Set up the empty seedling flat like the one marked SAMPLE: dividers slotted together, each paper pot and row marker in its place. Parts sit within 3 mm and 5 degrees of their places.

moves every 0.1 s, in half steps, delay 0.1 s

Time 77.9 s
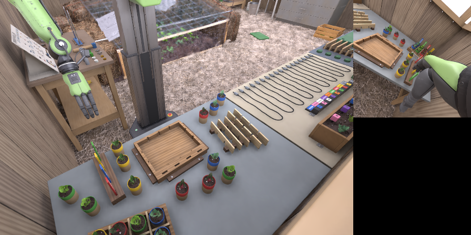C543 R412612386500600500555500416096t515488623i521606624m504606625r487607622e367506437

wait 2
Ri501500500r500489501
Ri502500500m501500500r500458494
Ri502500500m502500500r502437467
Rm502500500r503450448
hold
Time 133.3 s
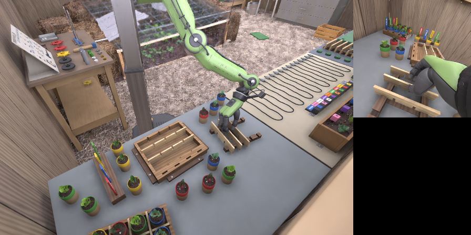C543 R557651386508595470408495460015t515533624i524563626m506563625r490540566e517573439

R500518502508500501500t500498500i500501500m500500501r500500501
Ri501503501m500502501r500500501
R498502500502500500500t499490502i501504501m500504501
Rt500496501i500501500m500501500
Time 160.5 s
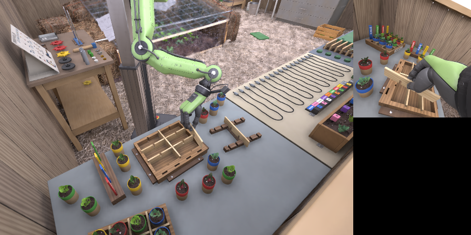C543 R512633375503596474412490453001t516538625i524555625m508553626r490543556e466574424

R468530522502480499500
R459530520500482500500t500514495m498490495
R454528515500488500500
R462522509500492500500
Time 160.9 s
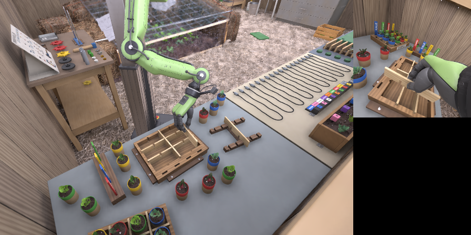C543 R504639378506597475419491442001t516538625i524555625m507553626r490543556e456575426

R476516505
R488510503
hold
hold
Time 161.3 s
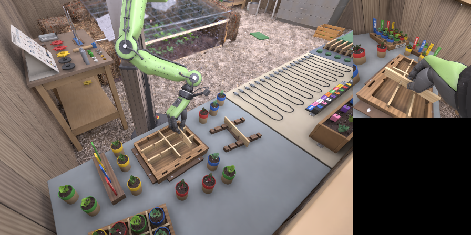C543 R500642380507597476421491440001t516538625i524555625m507553625r490543556e450574426

hold
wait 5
R499502498501492497500
R499506498501488497500
R497510499501492497500
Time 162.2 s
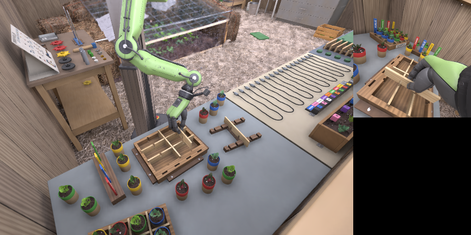C543 R500643379508597476422491438001t516538625i524555625m507553625r490543556e449574426

R498510501501496497500
R500508500
R502508499502500499500
R502508499503500501500
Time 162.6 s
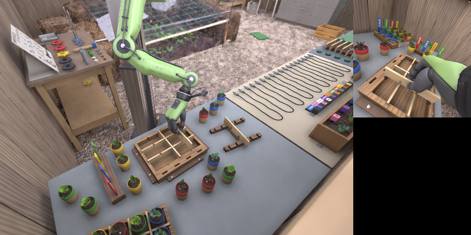C543 R499645379511597477424493435001t516538625i524555625m507553625r490543556e448573427

R500508500504500503500
R498508501
R497510499503500501500
R500508500t499514496i499496499
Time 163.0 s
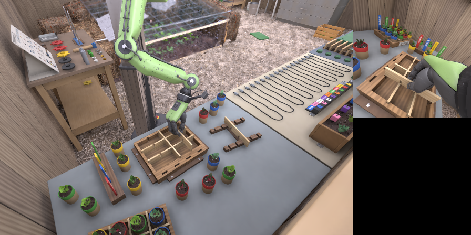C543 R499647379510597479424493435001t516538625i524555625m507553625r490543556e449574427

R504504503
R504502503
R504502503
R504502500
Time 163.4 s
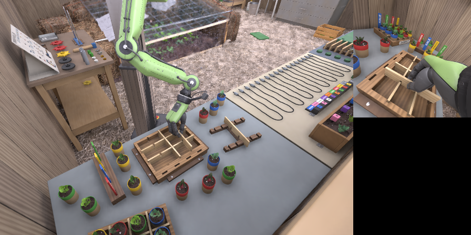C543 R500648379509597480424494435001t515538625i524555626m507553626r490543556e450575428

R503504496500500500500
R500504496
R496504497
hold
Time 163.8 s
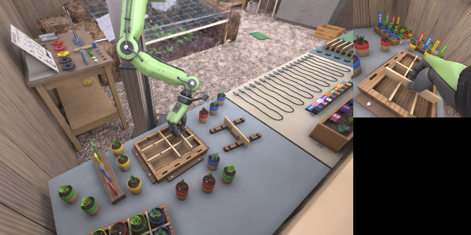C543 R500649379509598480424494435001t515538625i524555626m507553626r490543556e450575428

R497502499
R498502501499500498500
R499502503498500496500
hold
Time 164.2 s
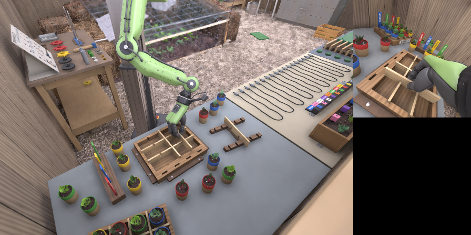C543 R500649379510597480424494435001t515538625i524555626m507553626r490543556e450575428

hold
hold
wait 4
R499502503497500495500
R499502503498500492500
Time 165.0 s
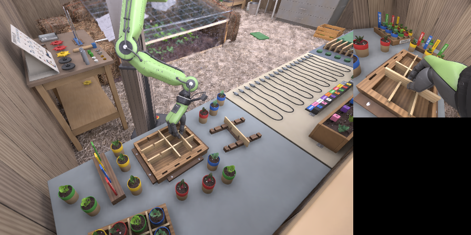C543 R499649379511597480424495435001t515538625i524555626m507553626r490543556e449575428

R498502501497500495500
R500504500
hold
R503504501500500500500
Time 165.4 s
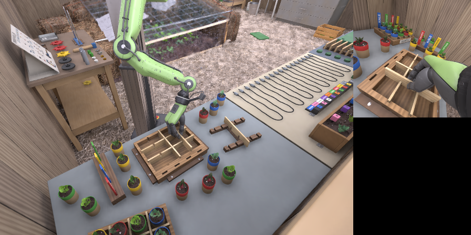C543 R499650379515596478424498435001t515538625i524555626m507553626r490543556e448574428

hold
R501502502
R499502503500500500500
R496502502
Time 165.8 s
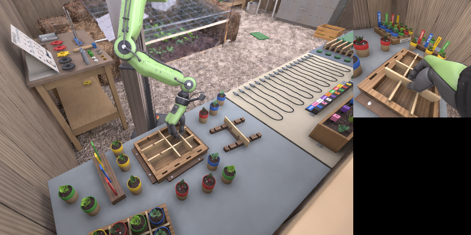C543 R500651379516597479424498435001t515538625i524555626m507553626r490543556e448575428

R498504501
hold
R502502499
hold
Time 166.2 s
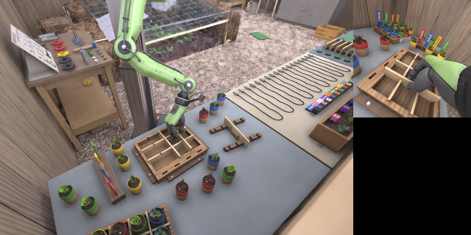C543 R499651379515597479424498435001t515538625i524555626m507553626r490543556e448575428

hold
hold
R500504500
R500512500e498512501
R501518502e497520499
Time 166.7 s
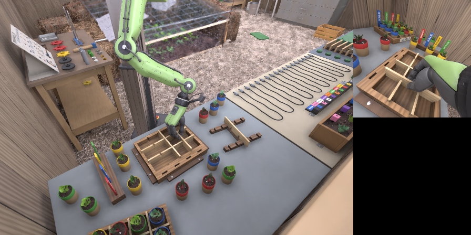C543 R499652379516597479424498435001t515538625i524555626m507553626r490543556e448575429

R501514502500500500500
hold
hold
hold
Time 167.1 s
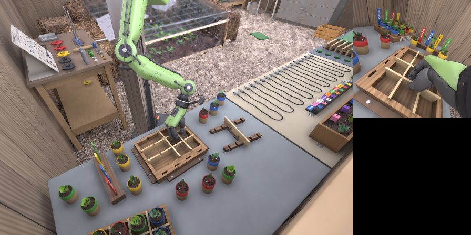C543 R499654379516597479424498435001t515538625i524555626m507553626r490543556e448578428

Rt499511496i500497499m499492496
R500498500t500504499i500499500m499497499
R498492501497500499500t500499500i500501500m500501500
R498486501496500497500t500498500i500502500m500502500
R497478504496498497500t500497500i500504500m500503500
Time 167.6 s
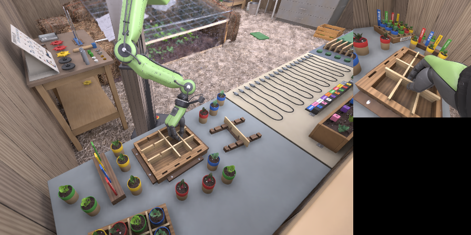C543 R499653379516596478424498435004t516536625i524556626m507554626r490543556e447578428

R500472504494498496500t500496500i500505500m500504500
R506464490490508498500t500490499i500511499m500512499r500498504
R517458472489520501500i500508499r500499505
R528474458492528502500t500494499i500505500r500500506
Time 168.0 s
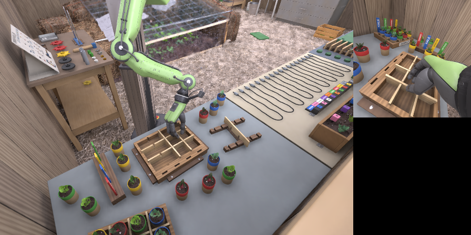C543 R500646378517595472422496438019t515529625i524564625m507562625r490541558e445575426

R532492451496532500500t500498500r500499506
R525498459497526499500m499501500
R514498473497516499500t500501500r500499503
R506498488
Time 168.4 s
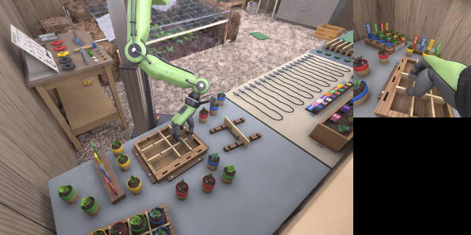C543 R506644368511594466411494455027t515525625i524567625m507567625r490540565e459577424

R501498497499502498500
hold
hold
hold
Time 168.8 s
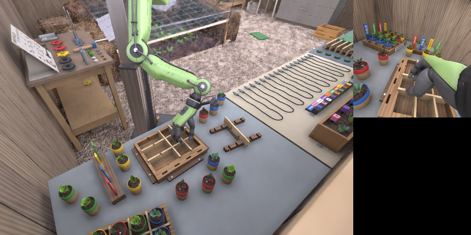C543 R506644367511593466410495457026t515526624i524567625m506567625r490540566e461577424

hold
hold
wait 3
B500500502
B500500512
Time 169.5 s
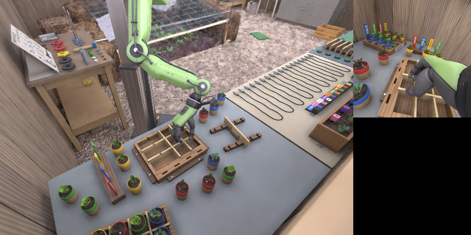C543 R506644367511593466410495457026t515526624i524567625m506567625r490540566e461577424

B500500529
R503498501 B500500546
R505498502 B500500558
B500500564
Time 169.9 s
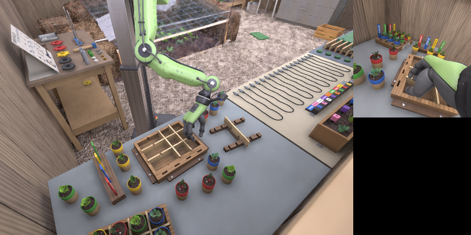C543 R521644373514593467415495448026t515526624i524567625m506567625r490540566e468577425

B500500566
B500500561
B500500551
B500500537
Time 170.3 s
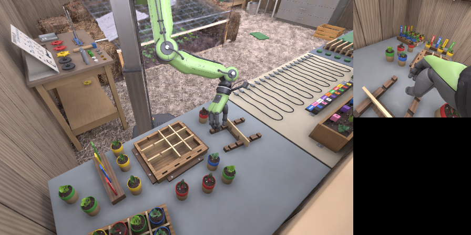C543 R549644388520593470426495433026t515526624i524567625m506567625r490540566e487577429

B500500520
R498500498
R496502498
hold
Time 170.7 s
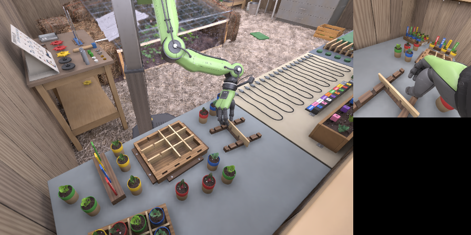C543 R556644393522593471430494429026t515526624i524567625m506567625r490540566e494577431

hold
hold
R506496499500506500500
R514490499500514500500
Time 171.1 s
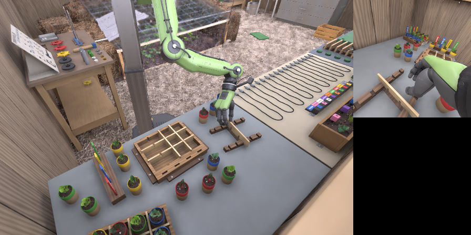C543 R555644393522593471429494429026t515526624i524567625m506567625r490540566e494577431

R528482495500524502500
R540474494502534504500
R544470493502536502500
R540470494504534500500
